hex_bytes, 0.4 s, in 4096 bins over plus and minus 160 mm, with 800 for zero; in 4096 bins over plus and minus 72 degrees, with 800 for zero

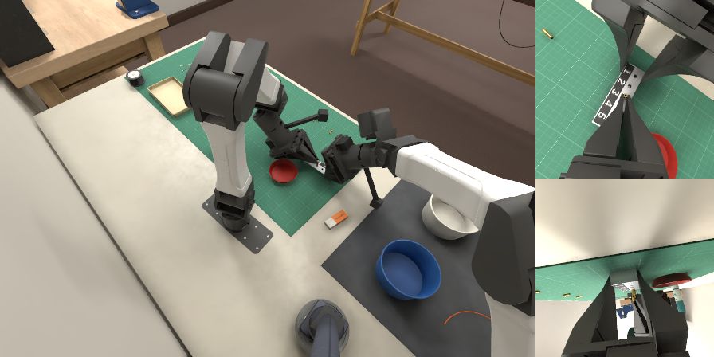R 176 617 425, -52 73 44, -66 -1 -75, 32. L 130 592 455, 59 76 -25, -36 -3 -93, 5. Camera 1453, 0 83 55, 100 0 0

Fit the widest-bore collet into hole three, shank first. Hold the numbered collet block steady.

8008008008008008009F87EF7FB814800800800FFF
